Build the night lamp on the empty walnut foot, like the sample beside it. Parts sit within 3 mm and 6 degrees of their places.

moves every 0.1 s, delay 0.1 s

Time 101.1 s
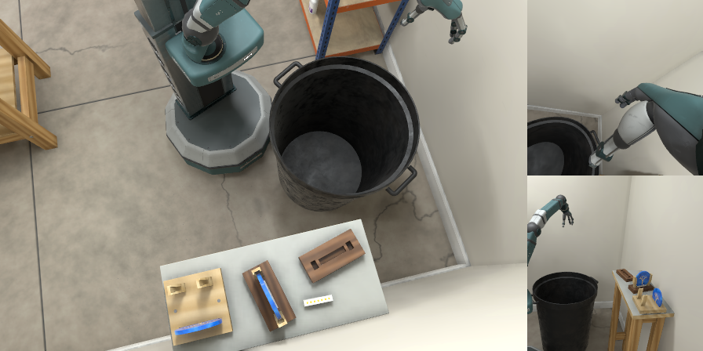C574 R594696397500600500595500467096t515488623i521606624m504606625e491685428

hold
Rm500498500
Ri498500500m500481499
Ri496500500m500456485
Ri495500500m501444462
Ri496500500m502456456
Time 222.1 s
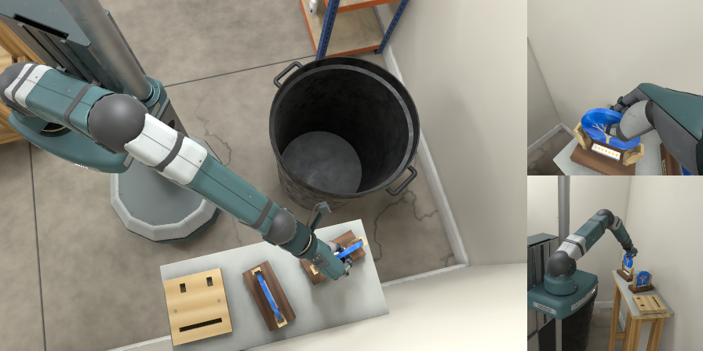C574 R542734266549584523543500410007t515534624i524555626m507557625e436645315

R500503500
R500503500
R500504500500500500500
R499506500
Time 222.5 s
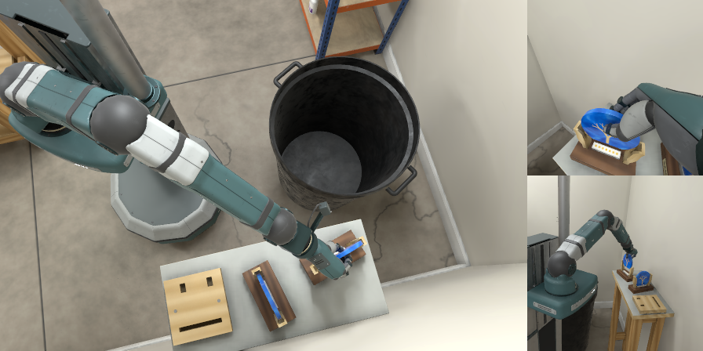C574 R543735266549584524543500410007t515534624i524555626m507557625e436646315

R499507500
R499508500
R500508501
R500507501
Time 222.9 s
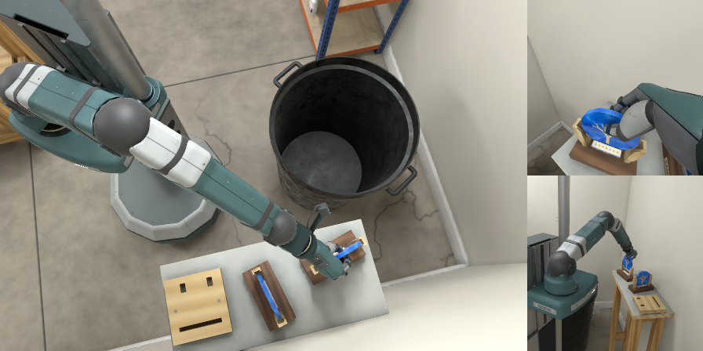C574 R543738266549584523543500410007t515534624i524555626m507557625e437647314

R500506500
R499505500
R499505500
hold
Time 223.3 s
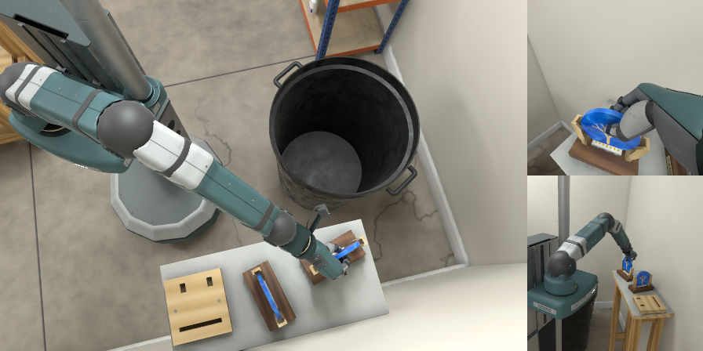C574 R543741266549584524543500410007t515534624i524555626m507557625e438649314

R500503500
hold
hold
hold
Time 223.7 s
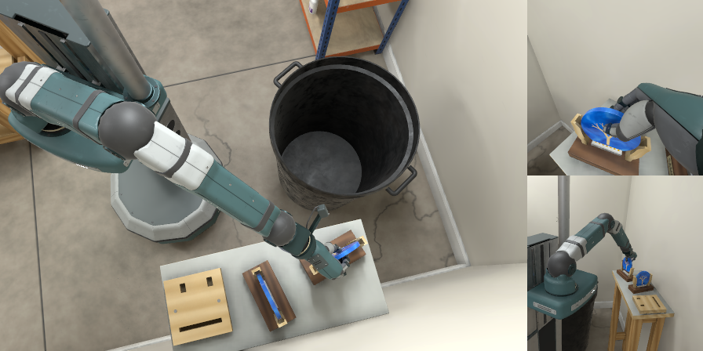C574 R543742266549584523543500410007t516535624i524556626m507557625e438650314

R499498500
R499496500
R500495500
R500494500
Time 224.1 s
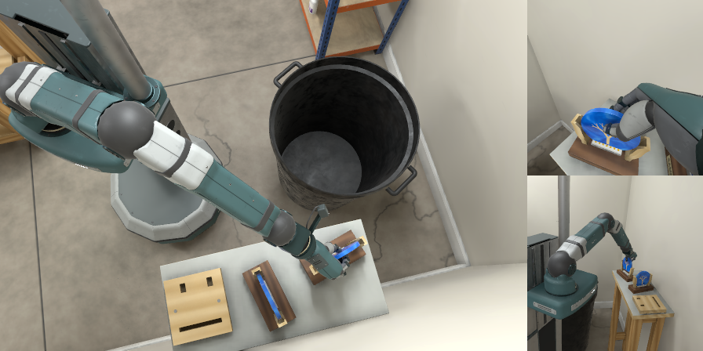C574 R543741266548584524543500410007t516534624i524556626m507557625e438649314

hold
R500497501
hold
hold
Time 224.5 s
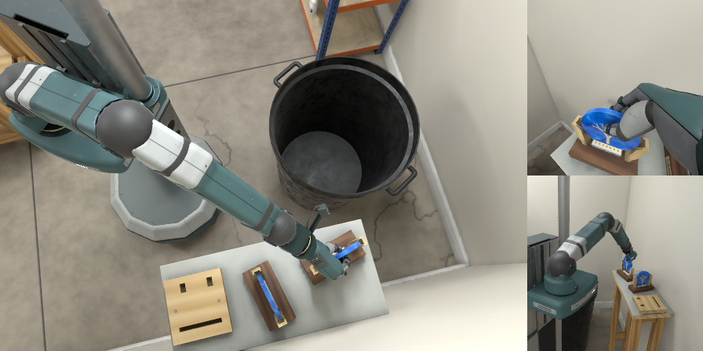C574 R543740266549584524543500410007t515534624i524556626m507557625e437649314

R499499500
hold
hold
hold
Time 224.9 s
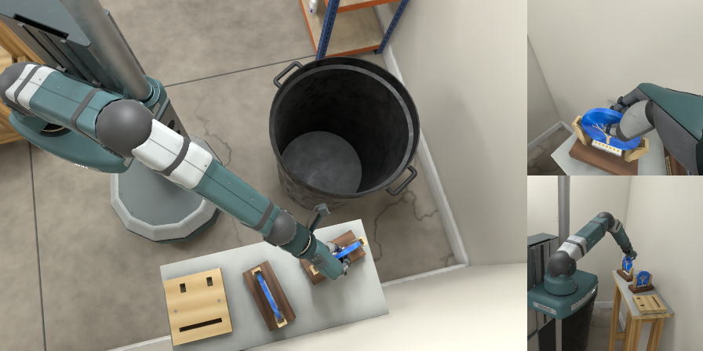C574 R543740266549584524543500410007t515534624i524556626m507557625e437648314

R500500500
R500500499499499500500
hold
hold
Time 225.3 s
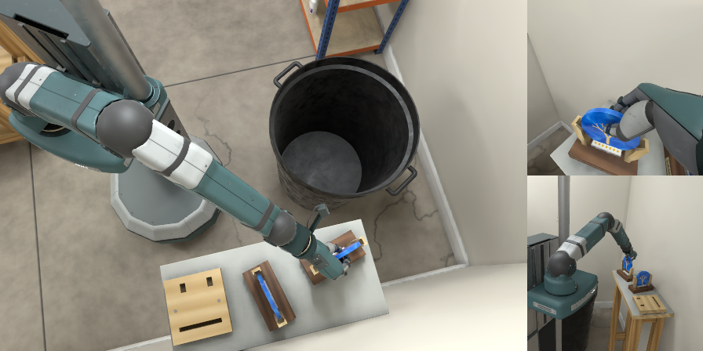C574 R543740266548584523544500410007t515534624i524556626m507557625e437649314

R499501500
R499503501
R499505501
R500505500
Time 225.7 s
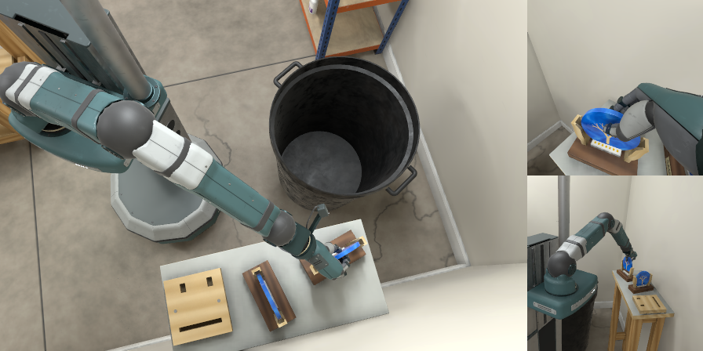C574 R543741266548584523544499410007t515534624i524556626m507557625e438649314

R500503500
R499501500
hold
hold
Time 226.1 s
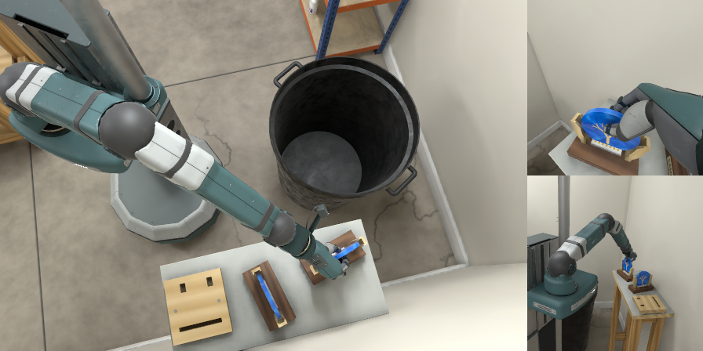C574 R542742266548584523544500410007t515534624i524556626m507557625e438650314

hold
R500501500
R500503500
R500505500
R500505500500500499500
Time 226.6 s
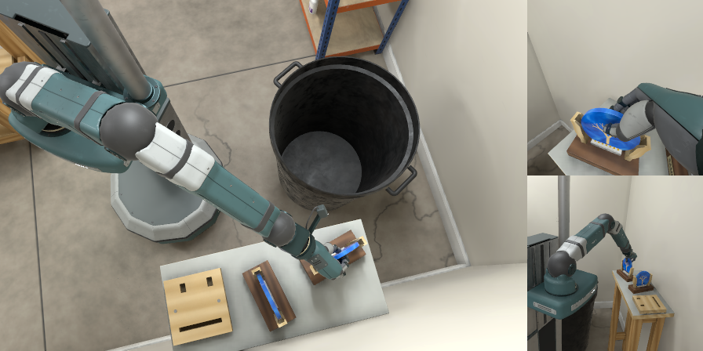C574 R543743266548585523544500410007t515534624i524556626m507557625e438650313

R500506501500501498500
R499507501501501498500
R499506500501501499500
R499504500
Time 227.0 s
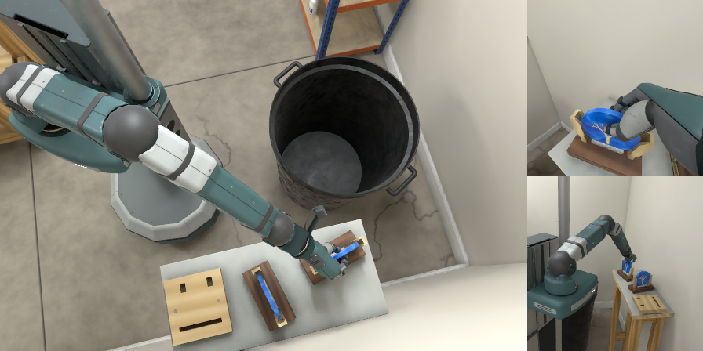C574 R543746266550583523543499410007t515534624i524556626m507557625e439652313

R500502500
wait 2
R499500500t500504499i500498500
Rt500501500i500499500m500499500
Rt500499500i500501500m500501500
R500500500t500497500i500503500m500503500
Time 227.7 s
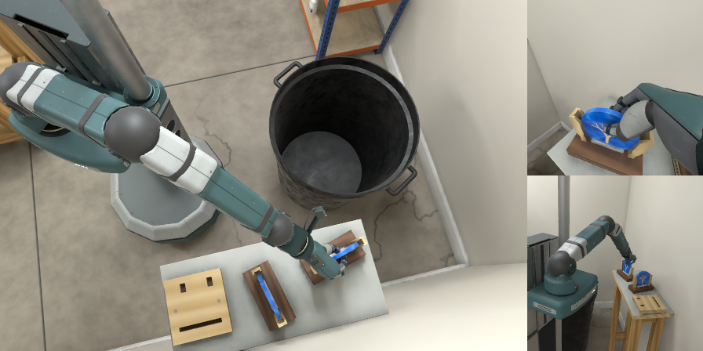C574 R543747266551583523542499409008t515534625i524556626m507557625e439653313

Rt500495500i500507500m500506500
Rt500492500i500511500m500509500
Rt500495500i500508500m500507500
hold
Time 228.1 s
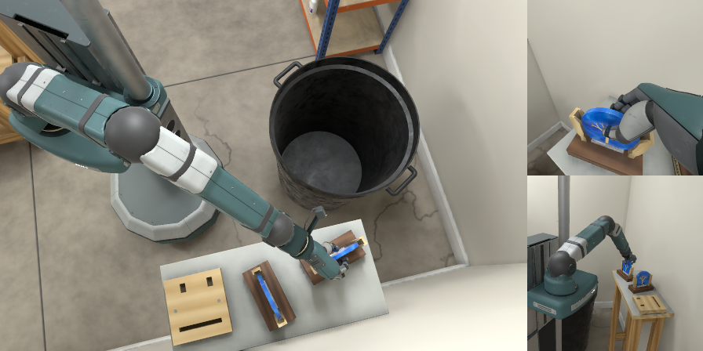C574 R543747266550583523542499409021t515528625i524564626m507564625e439653313

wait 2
R499499500
R495492498500501500500
R489483496t500496500i500505499m500505500
R483477497500502500500t500484500i500517499m500517500
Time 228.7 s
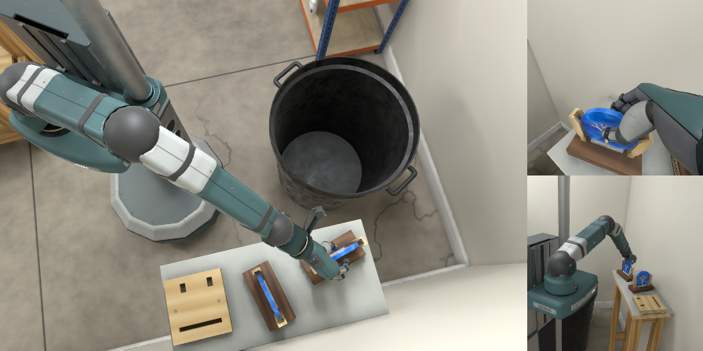C574 R542746266551583523542499409025t515527625i524566626m507566625e438652313

R479473500t500483500i500517500m500517500
R472471508500501500500
R465469517
R461468522
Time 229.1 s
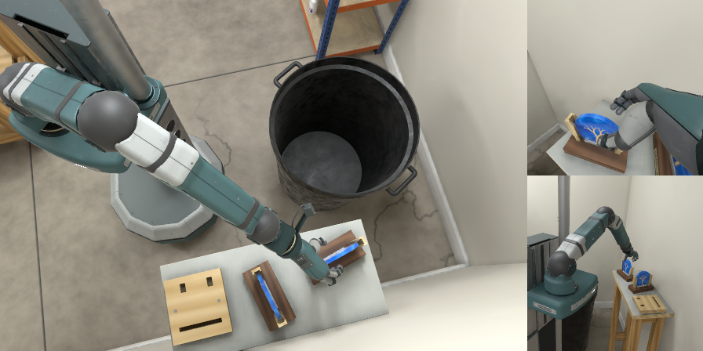C574 R531734267552583521540499408058t515511625i524583626m507584625e429634316

R461468523
R464472522
R469475520
R476481516
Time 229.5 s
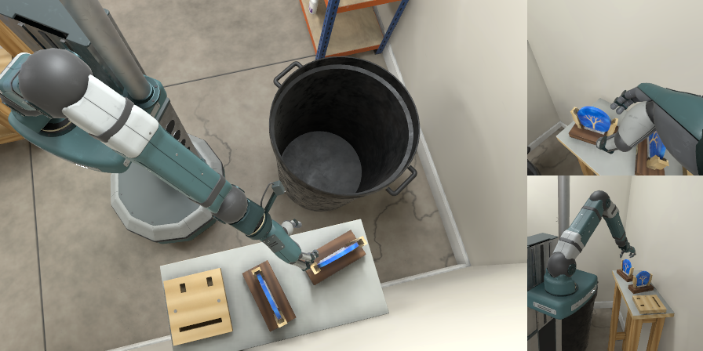C574 R515721276552583521540499408060t515509625i524584626m507584625e416618324

R484487511
R493494506
R499498502
hold
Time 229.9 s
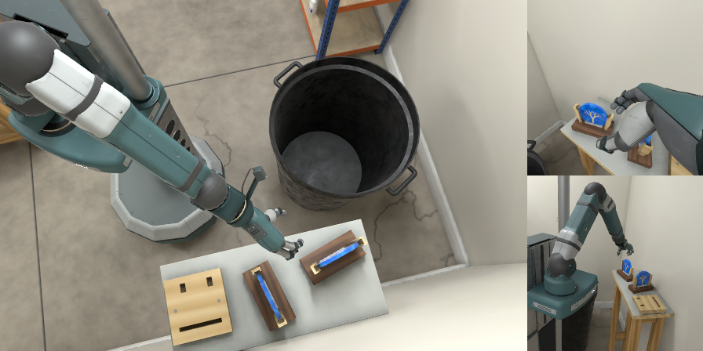C574 R509716280551583522540499408060t515509625i524584626m507584625e412614326

hold
hold
hold
hold
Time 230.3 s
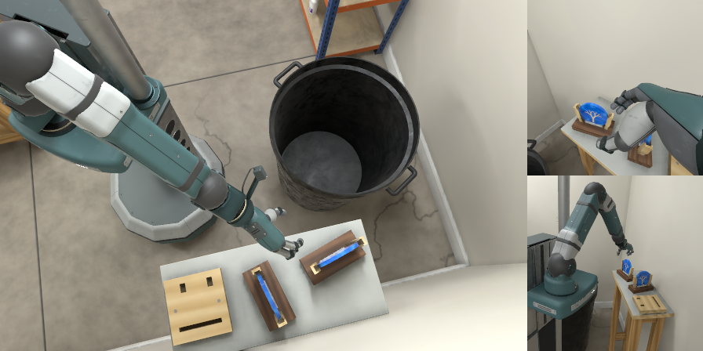C574 R509716280551583522540499408060t515509625i524584626m507584625e412614326

hold
hold
hold
hold
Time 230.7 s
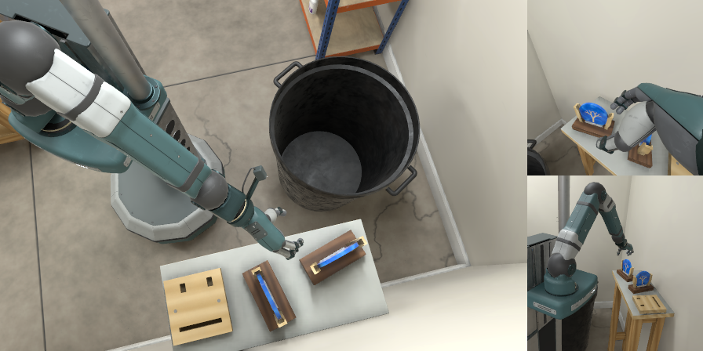C574 R509716280551583522540499408060t515509625i524584626m507584625e412614326

done
